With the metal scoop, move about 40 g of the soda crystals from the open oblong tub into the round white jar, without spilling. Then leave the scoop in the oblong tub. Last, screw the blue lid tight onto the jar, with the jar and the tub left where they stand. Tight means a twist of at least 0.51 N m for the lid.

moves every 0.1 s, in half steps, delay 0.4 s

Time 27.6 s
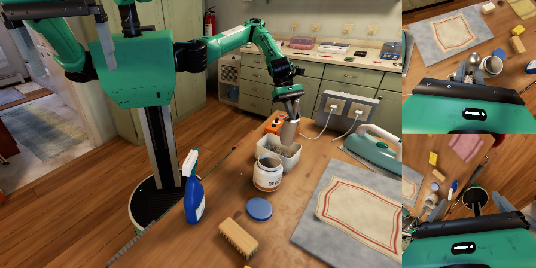C534 R447528341499600501400500492110e392498412 L586612429518571432403501475017e568551557

L498518502
L497540504
L499568504
L499584504e518532481
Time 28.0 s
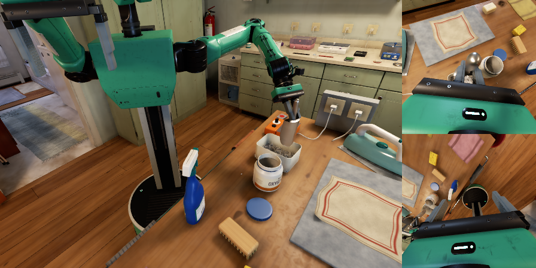C534 R446528341500600501400500492110e392498412 L586612429518571432403501475017e568551557

L497582504e518536483
Re504502499 L497566506e513534486
L494546511502500500500e505524493
Re509510498 L493528517
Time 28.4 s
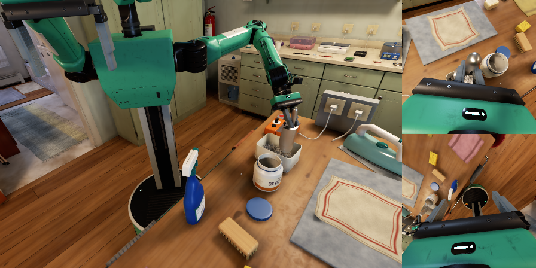C534 R446528341500600501400500492110e392498412 L587626429518571432403501475017e570555555

L492514529502500500500
L490506539504500501500
L491504537510500502500
L493502527518500503500
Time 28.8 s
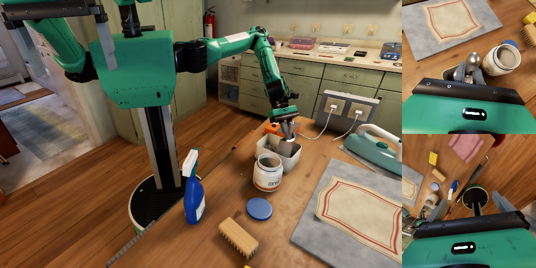C534 R446528341500600501400500492110e392498412 L586637431518571432403501476017e571561554

L498502508527500505500e527462458
L502502488537500509500
L503502476541500510500
L503500472541500508500
